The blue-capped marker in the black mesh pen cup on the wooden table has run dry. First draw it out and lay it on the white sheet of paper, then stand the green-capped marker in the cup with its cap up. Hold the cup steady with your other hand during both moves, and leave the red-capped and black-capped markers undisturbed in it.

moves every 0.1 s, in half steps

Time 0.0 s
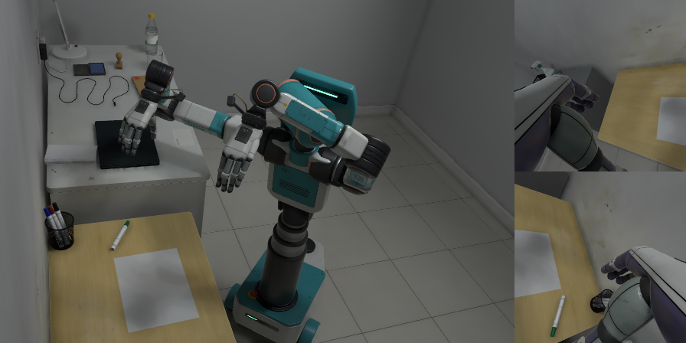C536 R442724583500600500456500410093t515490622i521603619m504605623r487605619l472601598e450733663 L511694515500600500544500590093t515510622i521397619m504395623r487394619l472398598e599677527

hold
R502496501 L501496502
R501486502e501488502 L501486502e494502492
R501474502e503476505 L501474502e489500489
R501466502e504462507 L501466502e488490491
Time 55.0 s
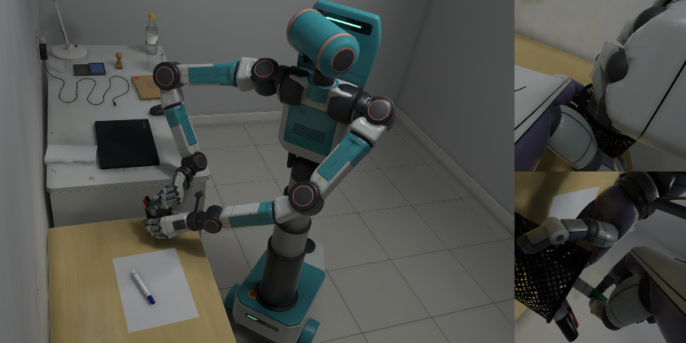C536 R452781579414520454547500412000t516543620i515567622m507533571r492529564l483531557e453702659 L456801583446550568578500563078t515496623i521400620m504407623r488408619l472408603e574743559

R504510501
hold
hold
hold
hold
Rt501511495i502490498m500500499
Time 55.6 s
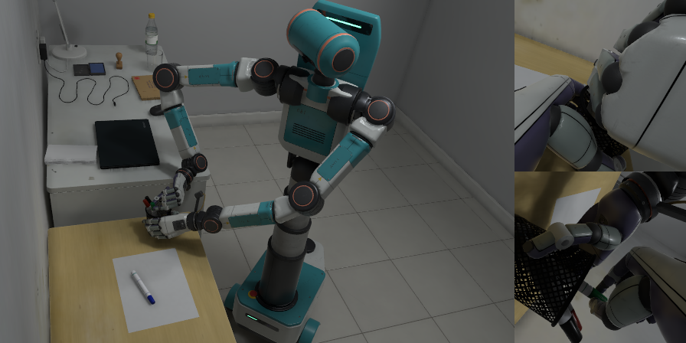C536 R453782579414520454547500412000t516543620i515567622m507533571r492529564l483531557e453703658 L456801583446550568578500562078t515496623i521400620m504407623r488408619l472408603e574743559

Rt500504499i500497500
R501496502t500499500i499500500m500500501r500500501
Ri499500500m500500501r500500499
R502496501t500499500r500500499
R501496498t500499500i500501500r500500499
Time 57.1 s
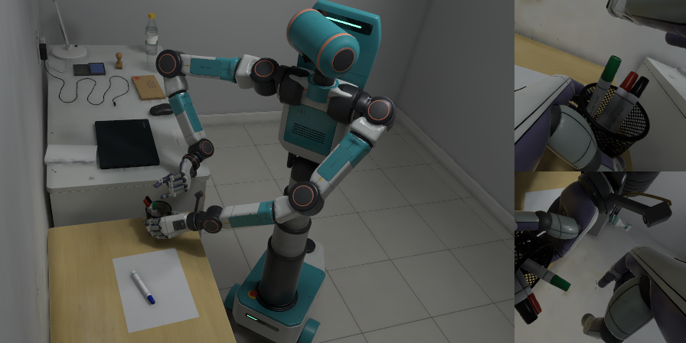C536 R457768581414520454547500412022t515520622i515579623m506535586r492530576l482532568e454695668 L456801583446550568578500562078t515496623i521400620m504407623r487408620l472408603e574743559

Ri500497500l500501502
R499500502i500497500l500500502
Rt500497500i500501500 Lt500487499i500503501m500508500l500501501
R501500502495504497500t500493500i500505500 Lt500496500i500501500m500503500r500501500l500500501
R503498503489506493500t500490500i500509500 L502498499t500501500i500499500m500499500r500499500
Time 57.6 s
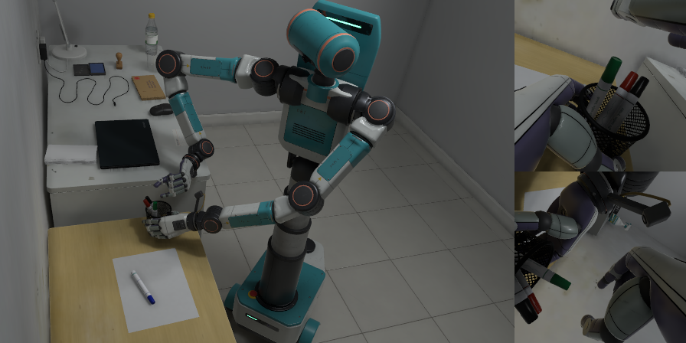C536 R457768582413520454547499412023t515519622i515577623m506536587r491532578l482532570e454695668 L456801583446550568578500562078t515496622i521400620m504407623r487408620l472408603e574743559

R503498503485510488500t500489500i500511499 Ll500497499
R505498505477514484500t500489500i500511499 L502498499i500499500m500499500r500498500
R506500508474516481500t500489500i500510498 Lt500500501i500499500m500499500r500498500l500497499
R506500508473516478500t500489500i500510498 L501498498t500502500i500498499m500497500r500496500l500497498
R507500506473516478500t500489500i500510497 L502498499t500507500i500497499m500493500r500493500l500496498
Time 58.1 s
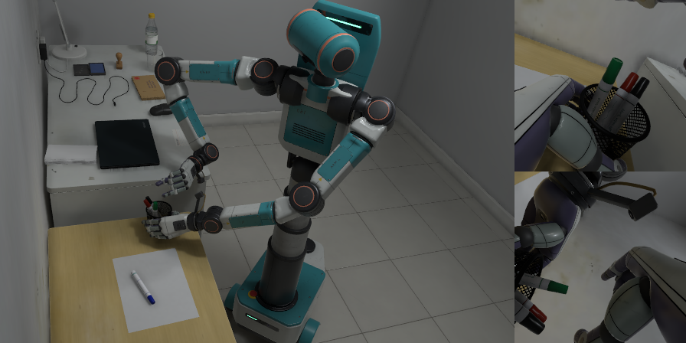C536 R459768583412526461532472410051t515500622i515595621m506536587r491532578l482532570e453700664 L456801583446550568578500563084t515500623i521397619m504404623r487405620l472405602e574743558

R507502506474516481500t500490500i500509498 Lt500512499i500496498m500491500r500492500l500496498
R506502508474516481500 L499500502t500509499i500497499r500493500l500496498
R506502508474516481500 L497500503i500501500
R506504508474516481500 L499500502i500502501r500498500l500498499
R506504508473516478500 L503498497i500502501
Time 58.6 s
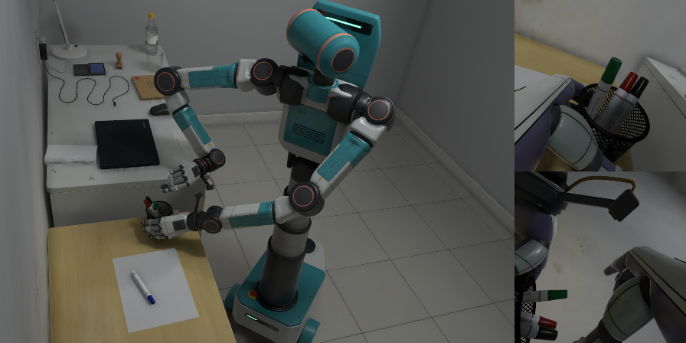C536 R460769586412534466511446417065t515490622i515603618m506536587r491532578l482532570e454707659 L456801583446550568578500562093t515510622i521395618m504396623r487395620l472399599e574743559

R506504508473516478500 L506498493i500501501
R506504508474516481500 L508496494
R506504508474516481500 L508496492
R504504507475516479500e509526496 L507496487
R504506509475518479500e513530506 L509496488
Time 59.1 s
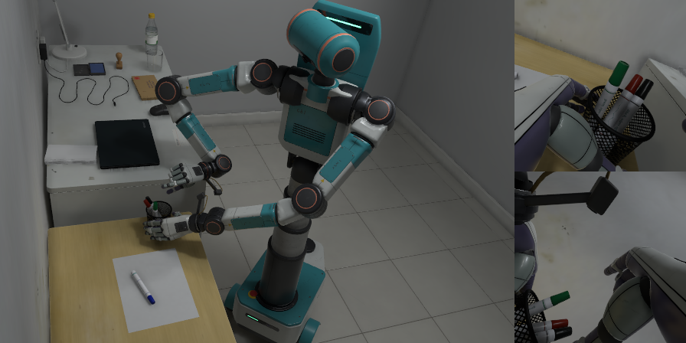C536 R462771587415543469489428432065t515490622i515604618m506536587r491532578l482532570e456714656 L458800581446550568578500563093t515510622i521396619m504395623r487395620l472399599e576743556

R506506510474518481500e516532510 L509494488
R506508508474516481500e517532513 L509494488
R506508508472516480500e518532517 L512496487
R506508508472516480500e518530517 L514496485
R506508508475516479500e520528518 L514494485
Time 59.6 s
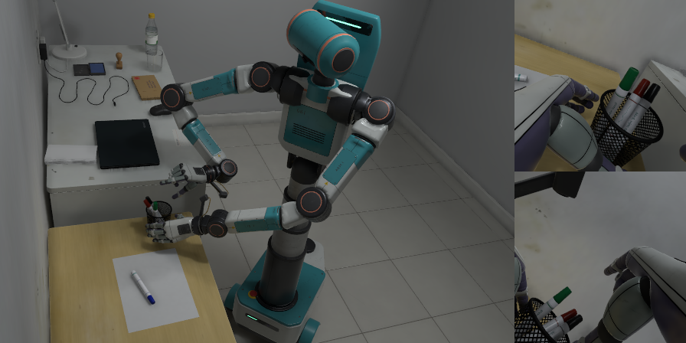C536 R463773590419551470464418456065t515490622i515604618m506536587r491532578l482532570e460723660 L460799577446550568578500563093t515510622i521396619m504395623r487395620l472399599e580743552

R504508509475516479500e522526520 L512496485
R504510509472516480500e523528523 L512494487
R506510510472516480500e525528523 L512494485
R506510508475516479500e527528524 L514492485
R506510508475514479500e528526526 L514490485
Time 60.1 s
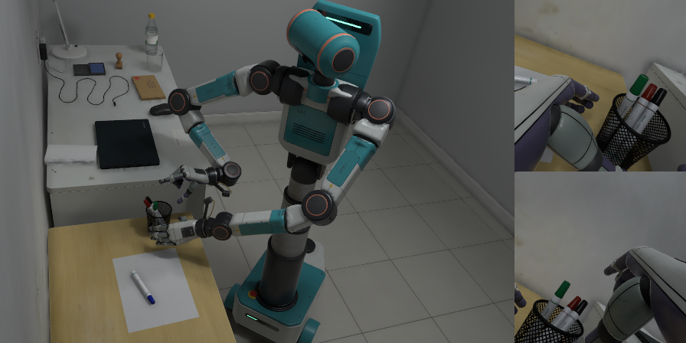C536 R464776592426559468443420484065t515490622i515604618m506536587r491532578l482532570e467730666 L464798573446550568578500563093t515510622i521396619m504395623r487395620l472399599e584743548

R504512509474516481500e532528527 L515490483
R504514509474516481500e536528528 L513488483
R506514510473516478500e537526531 L515490483
R506512510473516478500e541526532 L515488483
R506514510474516481500e545528533 L515486483
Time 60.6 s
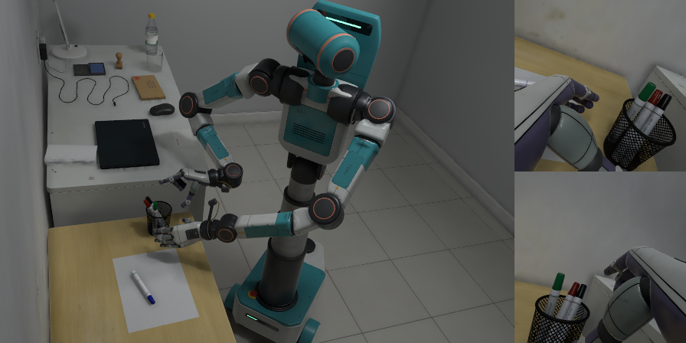C536 R466780594434565463427433513065t515490622i515604618m506536587r491532578l482532570e477737674 L468796568446550568578500563093t515510622i521396619m504395623r487395620l472399599e588741543

R506516510474516481500e550528532 L515486481
R506516510474516481500e553526533 L515486481
R506514510474516481500e558524532 L515486483
R504516509473516478500e562524533 L515486483
R504518509473516478500e568524532 L512488485
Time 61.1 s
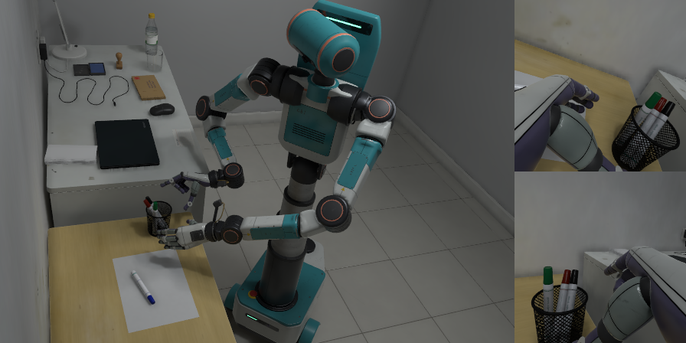C536 R467786597441567455420458542065t515490622i515604618m506536587r491532578l482532570e492744683 L472791563446550568578500563093t515510622i521396619m504395623r487395620l472399599e593739538

R506518510474516481500e573524528 L512490487
R506518510474516481500e566518524 L509490488
R506518510472514480500e545510516 L509490490
R506520510474514481500e532506513 L506492491
R506520510476514481500e537508510 L506496493
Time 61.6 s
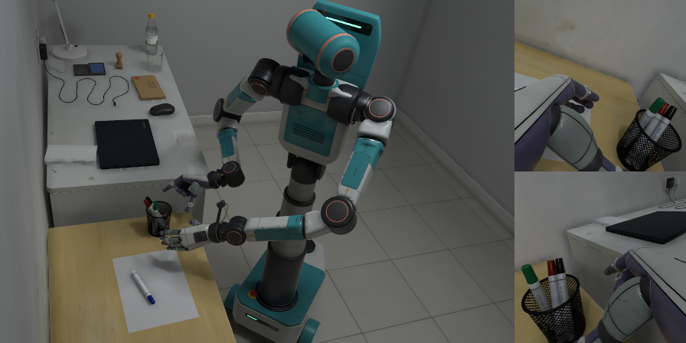C536 R469791599447565446422487561065t515490622i515604618m506536587r491532578l482532570e507749689 L475789559446550568578500563093t515510622i521396619m504395623r487395620l472399599e595737535

R504516507481512485500e539508508 L505496497
R503508505488508491500e531506506 L504496499
R501504504495504495500e518502503
hold
R499500498500500500500
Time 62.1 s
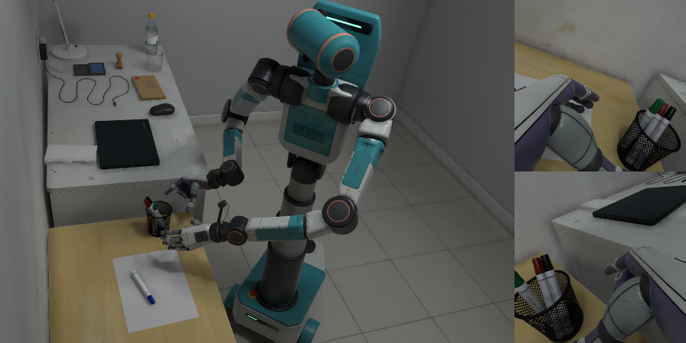C536 R469794600449564443425500567065t515490622i515604618m506536587r491532578l482532570e514750690 L475788559446550568578500562093t515510622i521396619m504395623r487395620l472399599e596736534

hold
hold
hold
Rm500501501
R501498502i502500500m499506511r500501503l500501502 L499500502
Ri504500500m498520526r499508523l499505514
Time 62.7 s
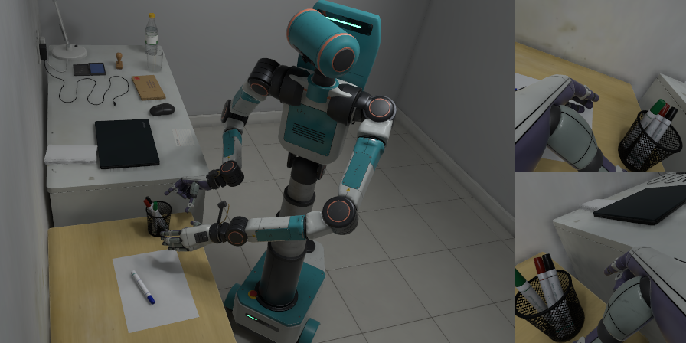C536 R469793600449564443425500566066t515490622i516603619m506538590r491532579l482532571e514750690 L475789559446550568578500563093t515510622i521396619m504395623r487395620l472399599e596736534

Ri505500500m498547533r496536541l494524531
R500500500m499553524r495561536l490552530
Rm500541510r496561517l491558514
Rm500523500r501533503l494543498
Rm500513499r502514498l500521494
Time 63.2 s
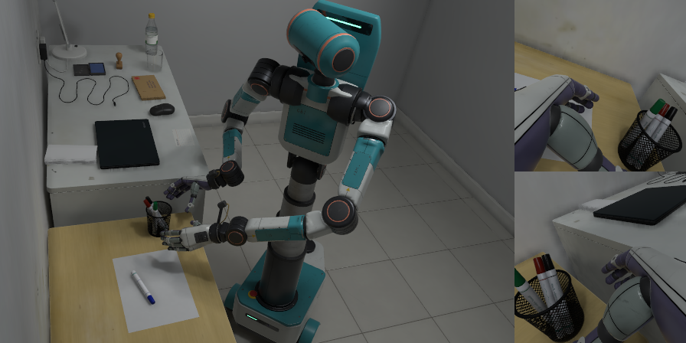C536 R469794600449564443425500566093t515490622i521603619m504598623r486598622l471593602e514750690 L475789559446550568578500563093t515510622i521396619m504395623r487395620l472399599e596736534

Rr501508498l501509496
R497502497
R492508490e509510490
R485516477e522522479
R476524465500498500500e515528467
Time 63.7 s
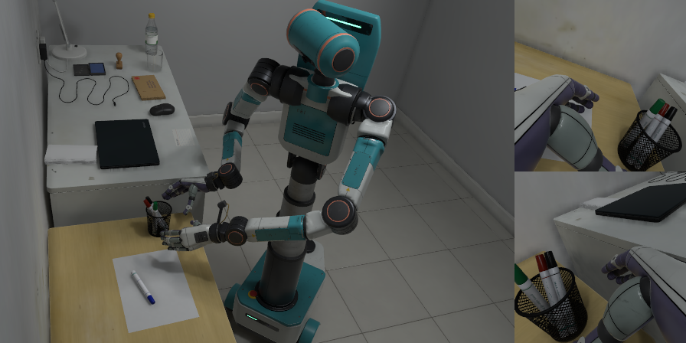C536 R467796597449564443425500566093t515490622i521603619m504605623r487606620l472601598e516752687 L475789559446550568578500562093t515510622i521396619m504395623r487395620l472399599e596736534

R468526458e494526459
R464520455e483522456
R466512458e482518458
R470506465e483514464
R476504473
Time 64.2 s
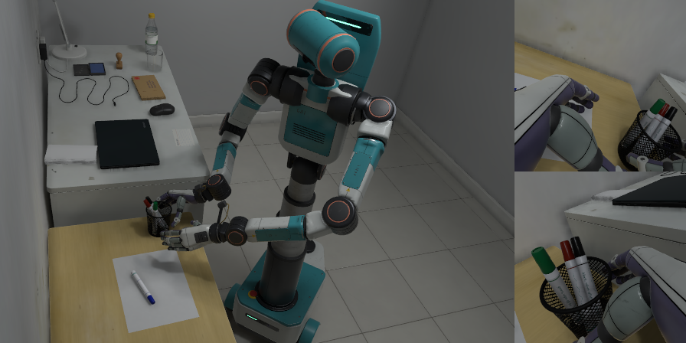C536 R458801586449564443425500566093t515490622i521603619m504605623r487606620l472601598e513758676 L475789559446550568578500563093t515510622i521396619m504395623r487395620l472399599e596736534

R484500481
R492498490
hold
hold
hold
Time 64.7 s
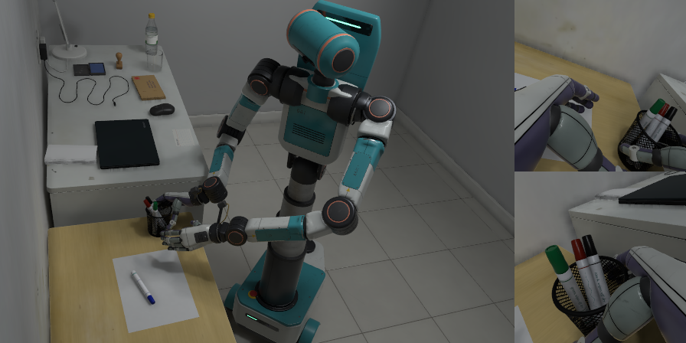C536 R456801583449564442425500566093t515490622i521603619m504605623r487606620l472601598e512759673 L475789559446550568578500562093t515510622i521396619m504395623r487395620l472399599e596736534

Rt500504500i500497501m500497500r500496500l500498501
Rt500505500i500496502m500495500r500495500l500497502
Rt500505500m500495500
Rt500505500m500495500r500496500
Rt500505500i501503499m500495500r500496500l500497501
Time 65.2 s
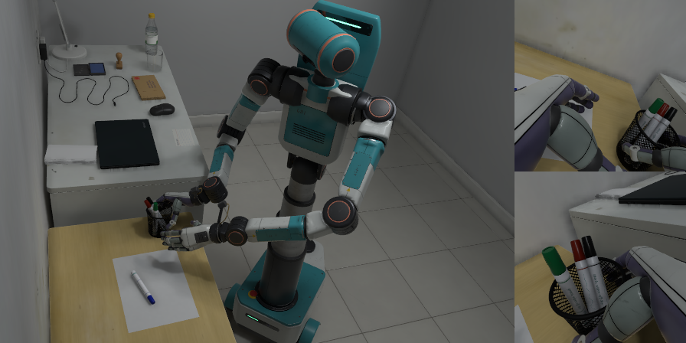C536 R456801583449564442425500566089t515496622i521600620m504599623r487600620l472598600e512759673 L475789559446550568578500563093t515510622i521396619m504395623r487395620l472399599e596736534

Rt500502500m500495500r500496500l500497502
Rt500499500m500495500r500496500l500498501
Rm500495500r500496500l500501500
Rm500495500r500496500l500498501
Rm500495500r500496500l500496502
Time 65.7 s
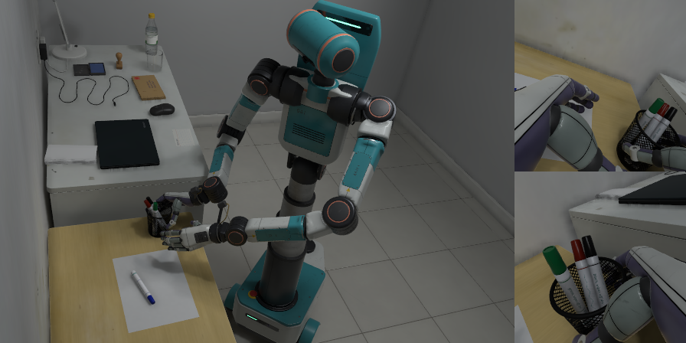C536 R456801583449564442425500566086t515496622i522603619m504592623r487594620l472596601e512759673 L475789559446550568578500563093t515510622i521396619m504395623r487395620l472399599e596736534

Rm500495500r500496500
Rt500501500i500499500m500499500r500500499
Rt500509501i499496501m500499500r500501500
Rt500517501i499493502m500497500
Rt500520501i500492503m500495500
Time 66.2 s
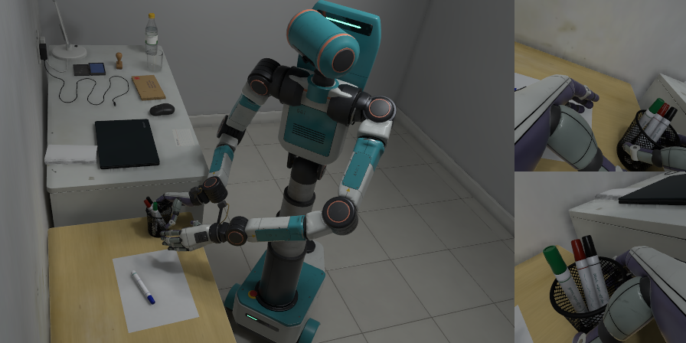C536 R456801583449564442425500566081t515500623i521599620m504591623r487592620l472592603e512759673 L475789559446550568578500563093t515510622i521396619m504395623r487395620l472399599e596736534

Rt500516501m500491500
R500496500t500517500i500493502m500490499r500499500l501499500
R500488500
R496478499t501518500i500495501m500492499
R488468497t502519500
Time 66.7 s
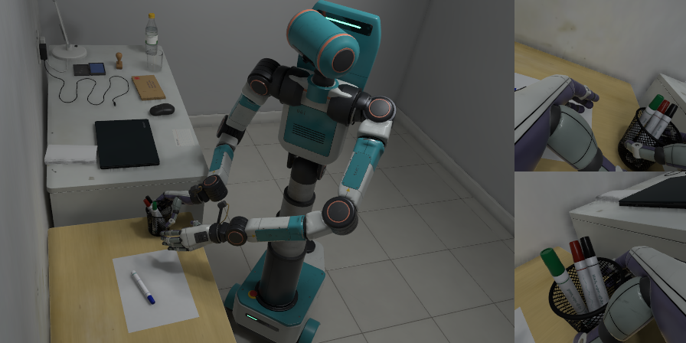C536 R456798583449564442425500566080t514499623i521597621m504589623r487591620l472591603e512759673 L475789559446550568578500563093t515510622i521396619m504395623r487395620l472399599e596736534

R468470489
R443484481e462496478
R424496474e452496469
R413500469e454496461
R411500468e455496457
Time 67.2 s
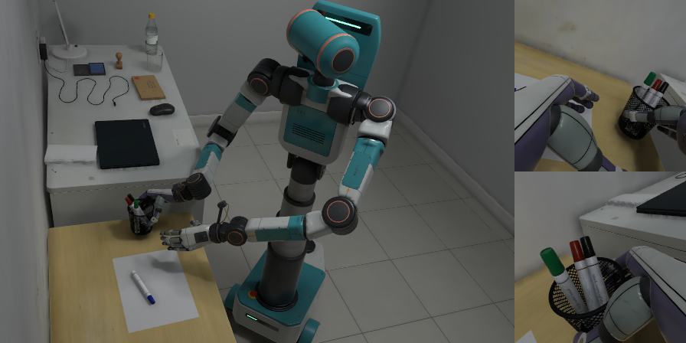C536 R439795577449564443425500566080t515499623i521598621m504589623r487591620l472591603e502758667 L475789559446550568578500563093t515510622i521396619m504395623r487395620l472399599e596736534

R411500470e455494457
R411498470e456490455
R411496470e456488453
R410496472e459488452
R411498470e460486448 L501500498
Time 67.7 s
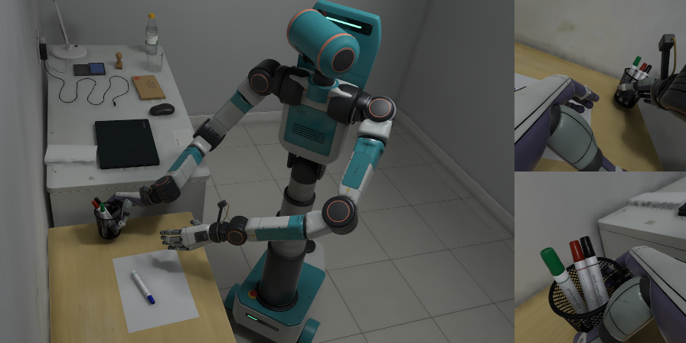C536 R414795569449564442425500566080t515499623i521598621m504589623r487591620l472591603e490756654 L475789559446550568578500562093t515510622i521396619m504395623r487395620l472399599e596736534

R411496468e461482442
R411494468e461478438
R411496470
R410496472
R424500476 L500498500
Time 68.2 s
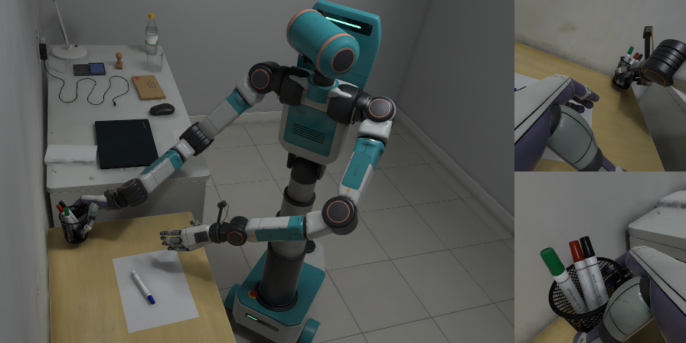C536 R389794560449564442425500566080t515499623i521598621m504589623r487591620l472591603e480750636 L475789559446550568578500563093t515510622i521396619m504395623r487395620l472399599e596736534

R444510483 L502498501
R468522489
R488526497
R500524500i499496501m501493500
R502516499
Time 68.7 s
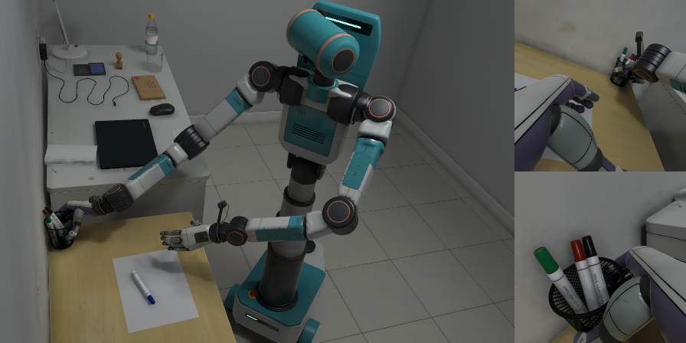C536 R380800558449564442425500566080t515499623i521598621m504589623r487591620l472591603e478746625 L475789559446550568578500563093t515510622i521396619m504395623r487395620l472399599e596736534

R502506499
hold
hold
hold
Rt500514500i500497501m500494500
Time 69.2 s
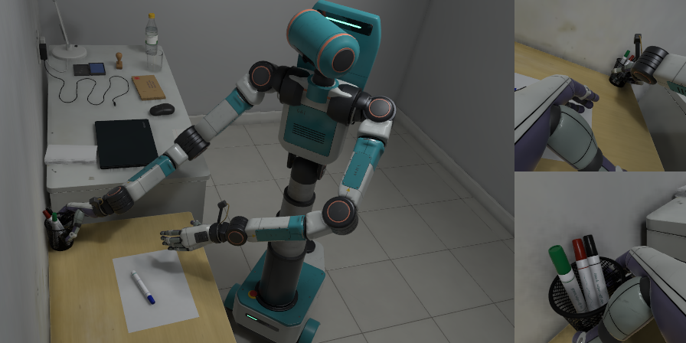C536 R380801558449564442425500566080t516499623i520598621m504589623r487591620l472591603e478746624 L475789559446550568578500563093t515510622i521396619m504395623r487395620l472399599e596736534

R501500502t500505500i500499500m500498500
Rt500499500i500501500m500501500
R501500502r500501500l500501500
R503498503m500501500r500502500
Rt499500500i500501500m500501500l500501499
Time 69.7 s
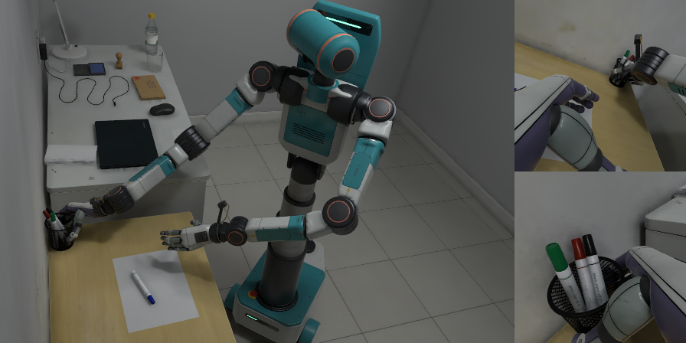C536 R381801558449564442425500566083t516497622i520599620m505591623r487592620l472592603e478746625 L475789559446550568578500562093t515510622i521396619m504395623r487395620l472399599e596736534

R501498502t500497500i500503499m500503500r500504500l500503498
R501498502t499493500i500504499m500509500r500508500l500506497
R505496505m500513500r500510500l500506498
R510496511r500508500
R521494524i501501500l500503498
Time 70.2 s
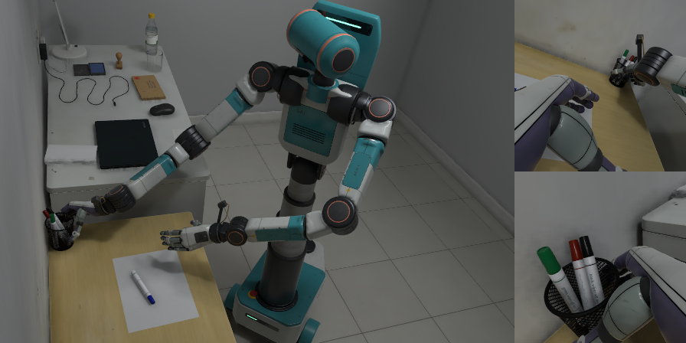C536 R382800560449564442425500566093t515490622i520603619m504603623r487603620l472598600e478747628 L475789559446550568578500562093t515510622i521396619m504395623r487395620l472399599e596736534

R532488535r500502500l499503498e507514568
R538480543
R538470543
R536456543
R537442541 L500500500
